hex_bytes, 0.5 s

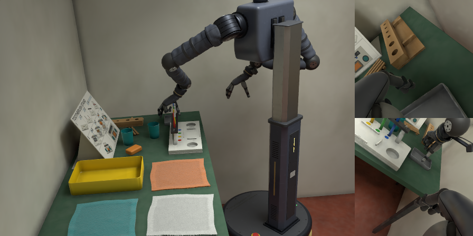R 302 766 2128, 0 100 0, -100 0 7, 96, tips 15 -12 123, 21 106 124, 4 106 125, -13 107 122, -28 104 102. L -108 858 2143, 0 100 0, 100 0 1, 96, tips 15 9 124, 24 -103 125, 7 -103 125, -10 -40 66, -21 -40 60. Base. Camera 906, -3 38 92, 100 7 0

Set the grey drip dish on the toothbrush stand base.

80080080080080080000080080080080080080080080080080080080080080080080B80D8D7800800800010800800800800800800800800800800800800800800800800800800
